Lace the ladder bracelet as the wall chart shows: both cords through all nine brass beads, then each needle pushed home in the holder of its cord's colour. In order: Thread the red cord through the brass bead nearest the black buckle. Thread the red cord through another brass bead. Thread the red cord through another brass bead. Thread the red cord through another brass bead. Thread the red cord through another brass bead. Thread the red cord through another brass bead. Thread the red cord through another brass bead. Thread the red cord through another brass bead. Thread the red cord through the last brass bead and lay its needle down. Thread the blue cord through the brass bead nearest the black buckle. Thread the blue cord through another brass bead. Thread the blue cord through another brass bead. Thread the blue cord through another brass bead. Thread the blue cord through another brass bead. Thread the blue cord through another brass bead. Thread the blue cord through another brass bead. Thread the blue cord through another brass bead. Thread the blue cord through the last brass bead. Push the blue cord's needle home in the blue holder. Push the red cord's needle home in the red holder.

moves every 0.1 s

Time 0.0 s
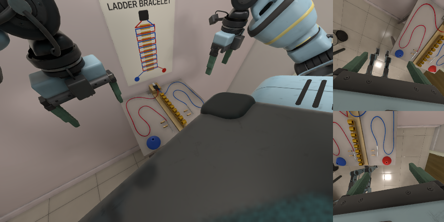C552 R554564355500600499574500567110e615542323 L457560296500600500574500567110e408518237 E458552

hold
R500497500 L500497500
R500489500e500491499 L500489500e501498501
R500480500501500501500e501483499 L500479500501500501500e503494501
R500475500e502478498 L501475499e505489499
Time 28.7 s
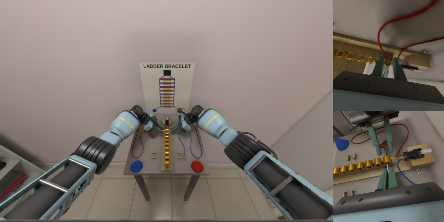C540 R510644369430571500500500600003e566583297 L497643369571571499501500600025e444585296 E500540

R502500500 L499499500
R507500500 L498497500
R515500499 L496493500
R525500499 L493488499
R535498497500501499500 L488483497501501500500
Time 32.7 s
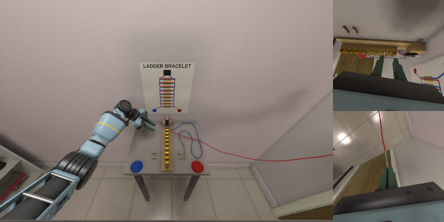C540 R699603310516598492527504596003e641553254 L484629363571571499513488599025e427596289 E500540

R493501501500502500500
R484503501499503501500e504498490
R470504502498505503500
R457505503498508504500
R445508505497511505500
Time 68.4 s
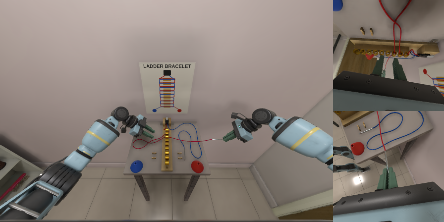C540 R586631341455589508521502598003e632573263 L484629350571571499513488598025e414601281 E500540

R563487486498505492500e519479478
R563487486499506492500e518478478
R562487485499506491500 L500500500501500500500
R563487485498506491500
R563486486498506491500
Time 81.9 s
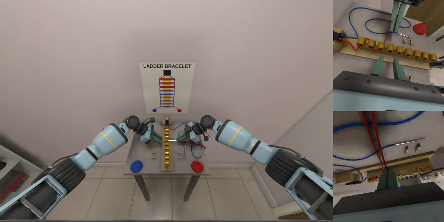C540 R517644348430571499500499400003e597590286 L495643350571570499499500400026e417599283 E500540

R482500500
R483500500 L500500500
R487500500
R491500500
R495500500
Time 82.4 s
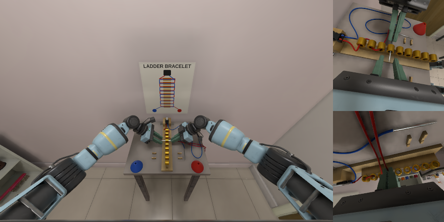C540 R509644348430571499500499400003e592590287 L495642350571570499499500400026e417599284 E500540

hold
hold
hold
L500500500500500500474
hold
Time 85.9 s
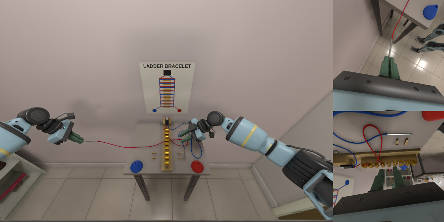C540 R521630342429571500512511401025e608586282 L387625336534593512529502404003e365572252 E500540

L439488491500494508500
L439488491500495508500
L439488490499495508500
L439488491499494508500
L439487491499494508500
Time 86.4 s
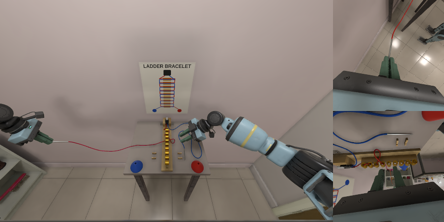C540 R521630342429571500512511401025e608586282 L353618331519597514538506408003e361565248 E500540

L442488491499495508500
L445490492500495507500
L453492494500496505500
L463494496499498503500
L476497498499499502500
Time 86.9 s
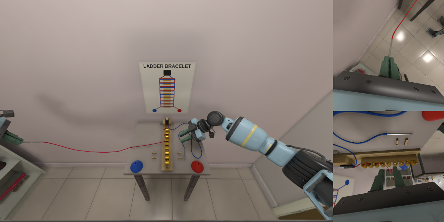C540 R521630342429571500512511401025e608586282 L326613327509599514545509411003e363562254 E500540

L486498499
L492499500
hold
hold
hold
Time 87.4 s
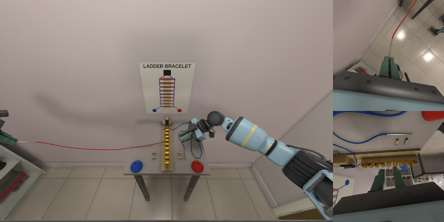C540 R521630342429571500512511401025e608586282 L322613327508599514545509411003e364561258 E500540

hold
L507500499500499500500
L516501499499497499500
L529502498497495498500e493500482
L540503498496494497500
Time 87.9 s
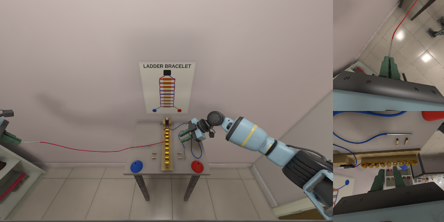C540 R521630342429571500512511401025e608586282 L329613327508599512549507413003e362562253 E500540

L551504497495492496500
L559505497494490496500
L563504497494490496500
R500500500 L564504496494490495500
L564504496494490495500
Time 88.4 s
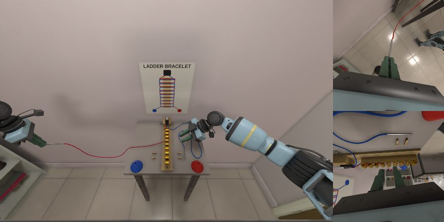C540 R521630342429571499512511401025e607586282 L360615325513599504563495422003e360563246 E500540

L563504497494489495500
L563504497494489495500e504508509
Re502497501 L563504497494490495500e506509512
L563504498494490495500
L563503498494490496500
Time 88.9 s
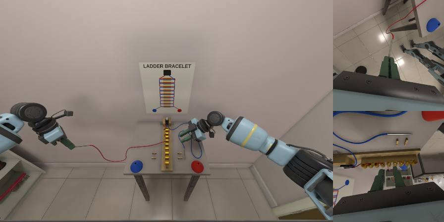C540 R521630342429571500512511401025e608585282 L394617323521598496576481437003e363568250 E500540

R498501499501499500500 L562504497493490496500
R496500499502498500500 L562504498494489495500
R491498497504496500500 L562504499494488494500
R485497496506494500500 L563504500494488492500
R479496495509491500500 L564504503494486489500
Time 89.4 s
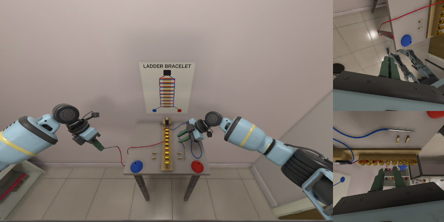C540 R517629341429571500518517403025e606585283 L429619322532594490584467457003e372579261 E500540

R474495493511489499500 L564505507494484485500e521520515
R470495492512488499500 L563505510495483482500
R469494492513488500500 L563505511495482481500
R468495491513487500500 L560506511495483482500
R469494492512487500500 L555506512496485485500
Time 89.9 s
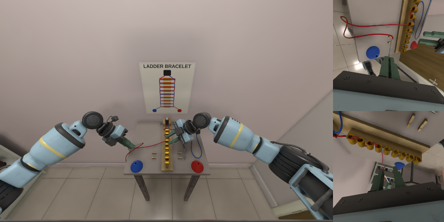C540 R501627337430571500538538416025e599586287 L463622327562579495578438488003e385592268 E500540

R471497493511489500500 L545507510498489489500
R474500494509491500500 L536508506499493492500
R477505496506494500500 L525507504
R480509498504496500500e486502505 L517506503500499499500
R484511499 L509504502
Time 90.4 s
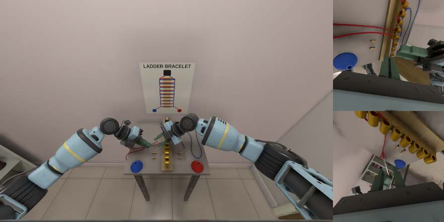C540 R487628334430571500550549429025e590587290 L481626330571570500570429499003e394599270 E500540

R489510500 L505502500
R492508500
R495506500
hold
hold
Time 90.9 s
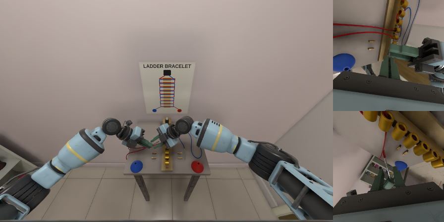C540 R484631334430571500551549429025e586589291 L482626330571570500570429499003e395600270 E500540

hold
hold
R500500500500500500475
hold
hold
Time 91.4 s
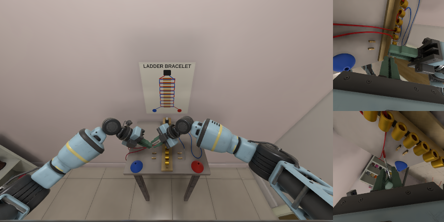C540 R484631334430571500551549429010e586589291 L482626330571570500570429499003e395599270 E500540

hold
hold
hold
hold
hold
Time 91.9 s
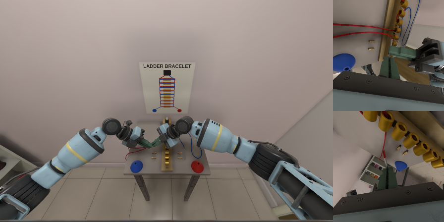C540 R484631334430571500551549429003e586589291 L482626330571570500570429499003e395599270 E500540

L500500500500500500521
hold
hold
hold
hold
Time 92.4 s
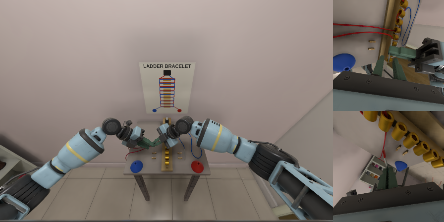C540 R484631334430571500551549429003e586589291 L482626330571570500570429499024e395599270 E500540

L497498500499499500500
L493494500
R500500499507493501500 L492493506
R500500499518483501500 L494494513
R500500500527473500500 L498496518
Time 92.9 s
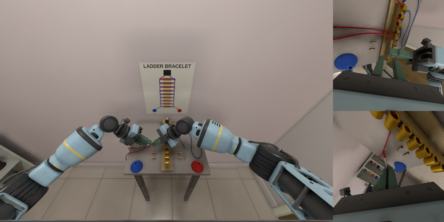C540 R484631334429571500558558443003e587589290 L479624333571570500570429500024e395598271 E500540

R500500501533467499500 L500498520
R500500501536464500500 L501500518
R500500500537463500500e502496501 L502502515
R501500500536464500500 L504504509
R500500500535466500500 L506505503
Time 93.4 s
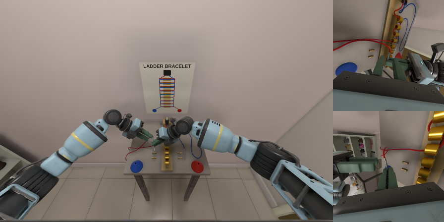C540 R484631334429571500567567531003e587588291 L480624341571570500570429500024e400597277 E500540

R500501500528472500500 L506506500
R500500500520480500500 L505505500
R500499501512488500500 L503503500
R500500500
hold
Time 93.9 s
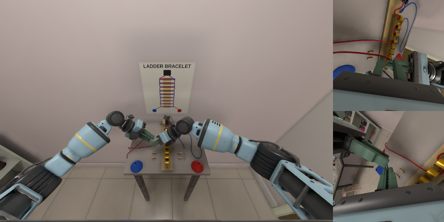C540 R484631334429570500550550570003e587588291 L482626341571570500570429500024e401598277 E500540

hold
hold
hold
L500500500500500500476
hold
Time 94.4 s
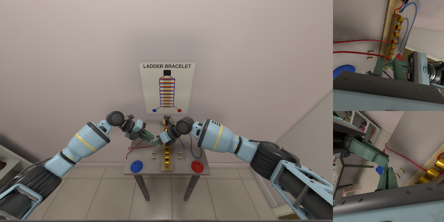C540 R484631334429570500550551570003e587588291 L482626341571570500570429500021e401598277 E500540

hold
hold
hold
hold
R500500500500500500523
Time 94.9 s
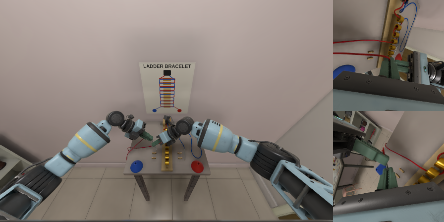C540 R484631334429570500550551570003e587588291 L482626341571570500570429500003e401598277 E500540

hold
hold
hold
hold
R502498500 L500500500499500500500
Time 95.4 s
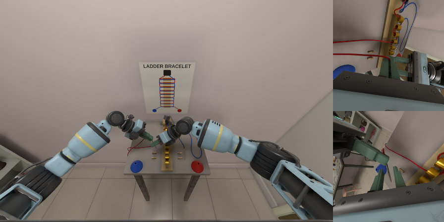C540 R484631334429570500550551570026e587588291 L482626341571570500570429500003e401598277 E500540

R505496500 L499501500499499500500
R511494501502498500500 L499502500496496500500
R516494503505495500500 L498503500493493500500
R523495505510490500500e517494498 L498505501488488500500
R529498507514486500500e520494496 L497507501483483500500
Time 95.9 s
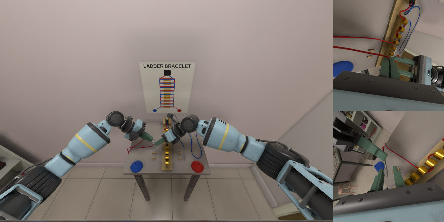C540 R491629335429570500544545578026e593586290 L482627341571570500570430515003e401598276 E500540

R531503509516483500500 L497509501479479500500
R531507510518482500500 L497509501478477500500
R528512509517483500500 L497511501477477500500
R524515507516484500500 L497511502476477500500e500500499
R519519505513487500500 L498512502476476500500
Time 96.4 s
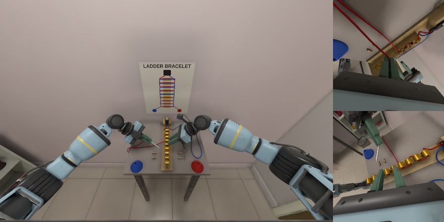C540 R506633340429570500516517597026e600587286 L480633342571570499552448568003e402600275 E500540

R515521505511489500500 L499513502476476501500
R511521503509492500500 L500514501476476500500
R509517502507494500500 L501513502477476500500
R507512502505495499500 L501513501480479500500
R504507501 L501511501483483500500
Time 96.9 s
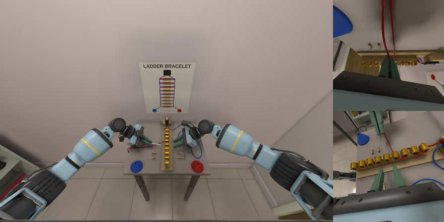C540 R513643341429570500501502600026e600591283 L480640343571570500514486598003e404602275 E500540

R501504500501499500500 L500508501487487500500
L500505501491492501500
L500503500496496501500
hold
hold
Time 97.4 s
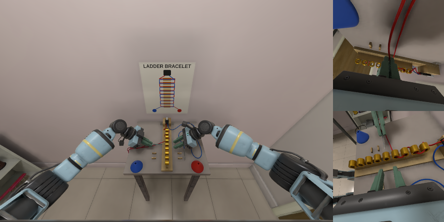C540 R513644341429570500501501600026e600591283 L480643343571571500500500600003e405603275 E500540

hold
hold
Re498505498
Re494512494
Re492517491
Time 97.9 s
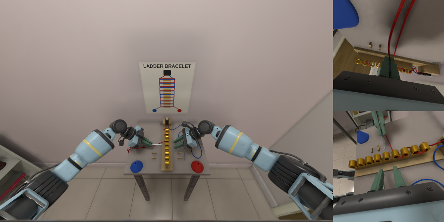C540 R513644341429570500500501600026e599594282 L480643343571571500501500600003e405603275 E500540

Re490519490
R500501500e489519490
Re487517491
Re486517490
Re485517490
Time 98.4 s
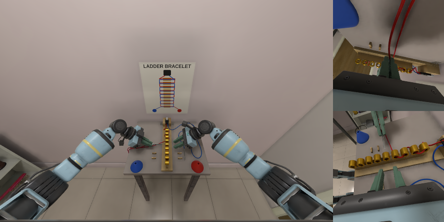C540 R513644342429570500501501600026e593603276 L480643343571571500501500600003e405603275 E500540

R500501499e484516491
Re484514492
R500500500
R500501500
hold
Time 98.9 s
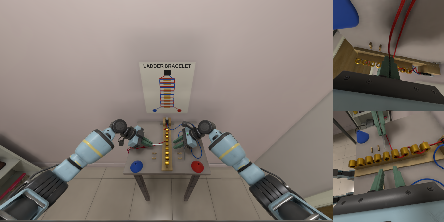C540 R513644341429570500501501600026e587609273 L480643343571571500501500600003e405603275 E500540

hold
R499500500 L502500500
R498500500 L504500500
R496499500 L508499501
R494499500 L512499501
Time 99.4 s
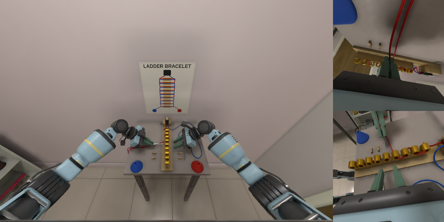C540 R512644341429570500501501600026e587609273 L483642343571571500501500600003e406603275 E500540

R494499501 L515500500
R495500501 L517500499
R496500500 L519500500
L519500500
L518500500
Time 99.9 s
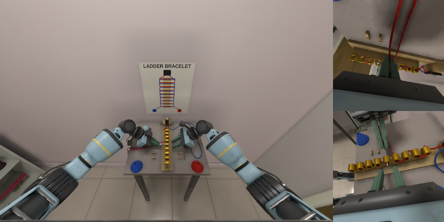C540 R510644342429570500501501600026e585609274 L492642343571571499501500600003e412604277 E500540

L516500500
L512500500
R500500500 L508500500
hold
hold
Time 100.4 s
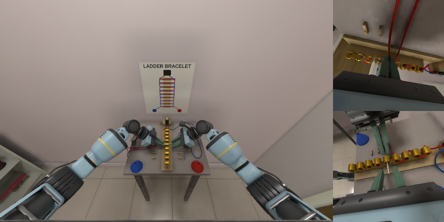C540 R510644342429570500501501600026e585609274 L497642343570571499501500600003e416604278 E500540

hold
hold
R500500500500500500474
hold
hold
hold
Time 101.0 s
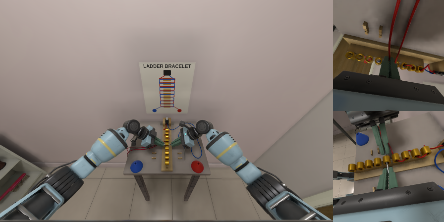C540 R510644342429570500501501600004e585609274 L497642343571571499501500600003e416604278 E500540

hold
hold
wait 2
L500500500500500500522
hold
hold
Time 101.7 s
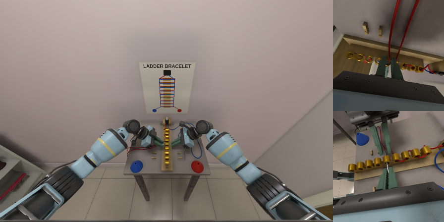C540 R510644342429570500501501600003e585609274 L497642343571571499501500600022e416604278 E500540

hold
R502500500 L500499500
R506500500 L499497500
R513500500 L496493500
R523499500 L493488499
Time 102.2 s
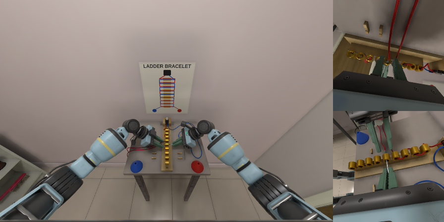C540 R512644341429570500501500600003e587609273 L496641343571571499501500600025e415604278 E500540

R534498500500501499500 L489484497501502499500
R544497499501502498500 L485482494503503499500
R551495497501502496500 L483482491505505499500
R556492496501503495500 L482483490506506500500e478493494
R559490496501504494500 L483486490506506500500
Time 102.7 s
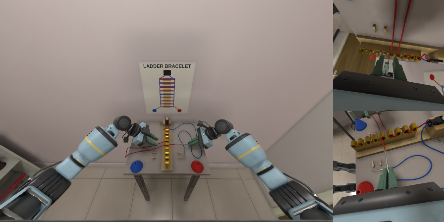C540 R537641341433574504504499600003e602606267 L488632339571570500508493599025e406601276 E500540

R561489495501505493500 L487490491504505500500
R562489495501505492500 L491495493503504500500
R561488495501505492500 L496497497
R561489495500505493500
R562489495501505493500 L500500500
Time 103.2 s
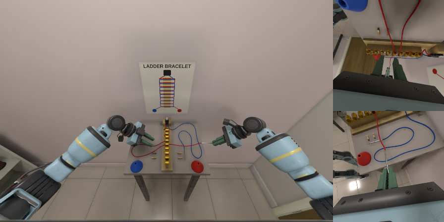C540 R571635338444582511514496599003e620598258 L484628337571570499513488598025e401600274 E500540

R562489495501505492500
R562489494501505492500
R561488495501505493500
R562488495501505493500
R562488495501505492500
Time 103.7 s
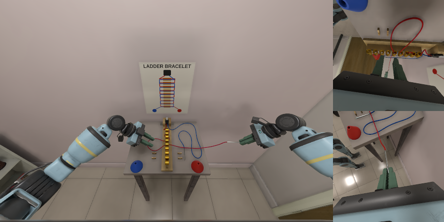C540 R605629335458589518522491597003e633586249 L484628337571570499513488598025e401600274 E500540

R562489495501506492500
R562489494501506492500
R563488494501505492500
R562488494501505493500
R562488495501505493500
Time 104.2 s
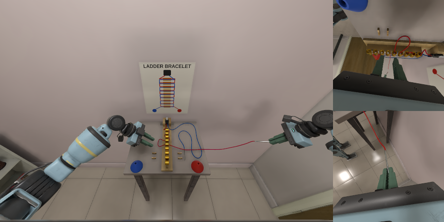C540 R639623332473593523530486594003e640576244 L484628337571570499513488598025e401600274 E500540

R560488495501505492500
R557489496501505493500
R551491496501504495500
R541494497500502496500
R529496498500501497500
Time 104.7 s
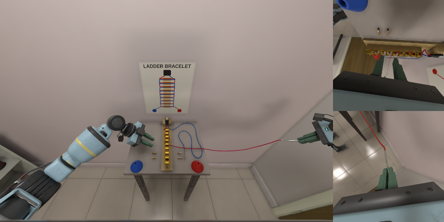C540 R668617329484595526535481592003e640570247 L484628337571570499513488598025e401600274 E500540

R517498500
R509499500
hold
hold
hold
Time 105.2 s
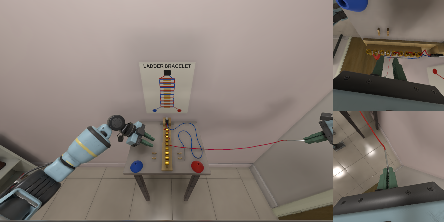C540 R673616329486596526535481592003e640569250 L484628337571570499513488598025e401600274 E500540

hold
hold
R493500499499502501500
R484500498498504501500
R472501497496506502500
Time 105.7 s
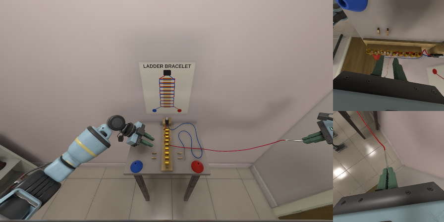C540 R670616329486596525538482591003e640570248 L484628337571570499513488598025e401600274 E500540

R460502496495508503500
R448503495493510504500
R441503493492511505500
R437504493491512505500
R437503493492513505500
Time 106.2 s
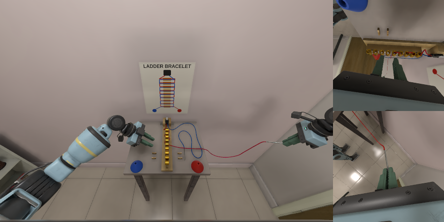C540 R642618326484597515555496583003e642572241 L484628337571570499513488598025e401600274 E500540

R436504493492513505500
R436503493491513505500
R436503494491512505500
R436503494492512505500
R436504494491513505500
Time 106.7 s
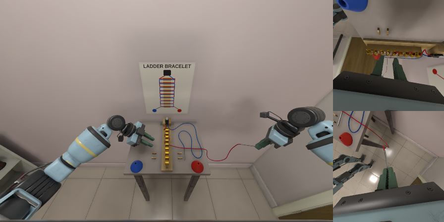C540 R607620322478597505573513567003e637581246 L484629337571570499513488598025e401600274 E500540

R437503494491513505500 L502499500501501499500
R436503495492513506500 L507499498503503499500
R436503495492514507500 L513498496505505500500
R436504496491515511500 L520496494508508500500
R435504499490517514500 L526494493511511500500
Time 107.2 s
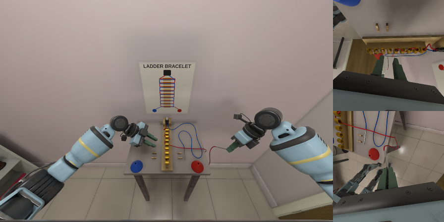C540 R572621319466594496584532542003e625593256 L489627335572570499520480596025e403601275 E500540

R434504501490518518500 L530494492513512500500
R433504503491519520500 L532494492513513500500
R438504504492518519500 L532494492513513500500
R442505504493516517500 L531494492513512500500
R451506504494512513500 L529497492512511500500
